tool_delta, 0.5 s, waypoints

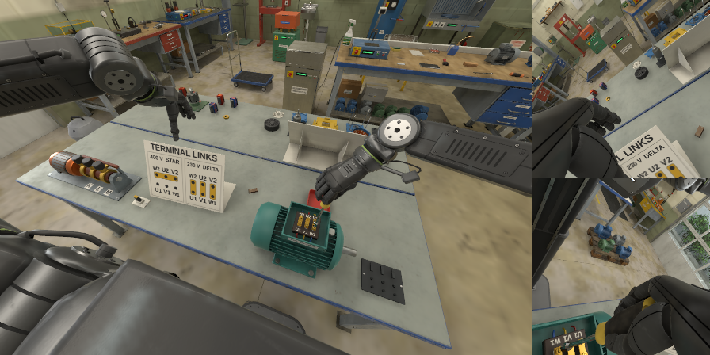R 173 391 259, -4 100 6, -93 -1 -36, 22, tips 13 28 105, 18 61 105, 4 65 104, -10 59 102, -23 60 92. L -220 275 412, 0 100 0, -12 0 -99, 81, tips 13 10 103, 18 -89 104, 3 -90 105, -11 -90 102, -24 -88 86. Base. Camera 803, 0 77 64, 100 0 0

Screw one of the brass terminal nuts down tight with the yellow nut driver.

R503498517503499500485t504526489i499484496m500491497l500501500 L501500500 B500500500
